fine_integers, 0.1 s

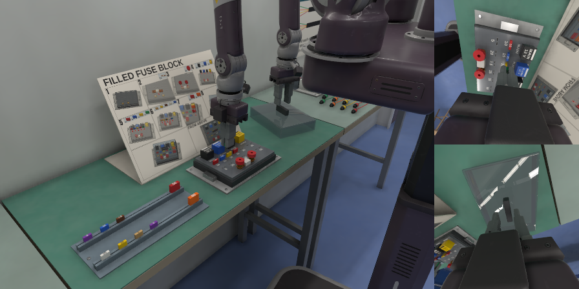R 345 -270 91, -1 0 -100, -49 -87 0, 32. L 348 91 87, 1 1 -100, 99 -16 0, 4. Base. Camera -96 810 554, 48 -72 -49, -83 -56 1
34523,-27013,9081,-30366,7966,100,3181,34756,9134,8706,-23875,-20325,-212,401,0,0,0

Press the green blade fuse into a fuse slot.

34524,-27016,9078,-30370,7966,95,3181,33974,4621,8537,-24023,-20262,-67,1,-5,-10,0
